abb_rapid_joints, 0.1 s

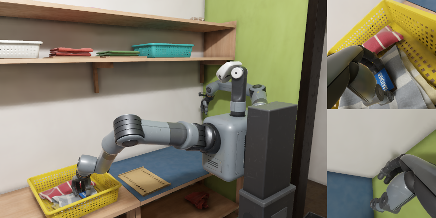R joints 99 77 -97 62 -88 60 -148, 701 -419 275, 0 0 -100, 91 -42 0, 45, tips 17 16 124, 26 78 124, 6 78 125, -15 78 121. L joints 67 114 -108 109 75 -13 32, 466 572 44, 0 0 -100, -99 -13 0, 49, tips 17 -12 124, 26 -78 125, 6 -77 125, -15 -71 121. Torso joints 607. Base. Camera -601 804 663, 82 -53 -20, -55 -84 -2
T_ROB_R: MoveAbsJ [99.1,76.9,-97.1,61.5,-88.1,59.9,-148.0], vmax, fine, tool0;
T_ROB_R: g_MoveTo 45.3;
T_ROB_R: Set_thumb [16.8,15.9,123.9];
T_ROB_R: Set_index [26.3,77.6,124.4];
T_ROB_R: Set_middle [5.6,77.8,124.6];
T_ROB_R: Set_ring [-15.3,77.7,121.0];
T_ROB_L: MoveAbsJ [67.1,113.6,-107.6,108.8,74.6,-13.3,32.4], vmax, fine, tool0;
T_ROB_L: g_MoveTo 49.1;
T_ROB_L: Set_thumb [16.9,-12.0,123.6];
T_ROB_L: Set_index [26.4,-77.9,124.6];
T_ROB_L: Set_middle [5.6,-77.1,124.7];
T_ROB_L: Set_ring [-14.8,-71.4,120.9];
Set_torso [606.7];
Set_base [0.0,0.0,0.0];

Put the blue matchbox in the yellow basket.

T_ROB_R: Set_thumb [16.9,16.0,123.9];
T_ROB_R: Set_index [26.9,78.5,124.6];
T_ROB_R: Set_middle [5.6,78.0,124.6];
T_ROB_R: Set_ring [-15.0,77.9,120.5];
T_ROB_L: g_MoveTo 46.4;
T_ROB_L: Set_thumb [17.9,-12.0,123.6];
T_ROB_L: Set_index [26.4,-76.9,124.6];
T_ROB_L: Set_middle [5.6,-76.1,124.7];
T_ROB_L: Set_ring [-15.1,-72.0,120.9];
